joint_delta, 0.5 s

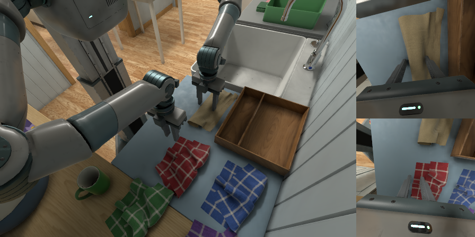R joints 72 40 -104 121 -115 76 -3, 459 -171 87, 0 0 -100, 100 -3 0, 31. L joints 64 26 -100 105 61 -77 -10, 488 76 18, 0 0 -100, 100 -9 0, 65. Torso joints 879. Base. Camera 713 -423 669, -38 46 -81, 85 52 -11

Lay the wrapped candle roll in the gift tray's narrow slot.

L497499499496497503498500 B500500500
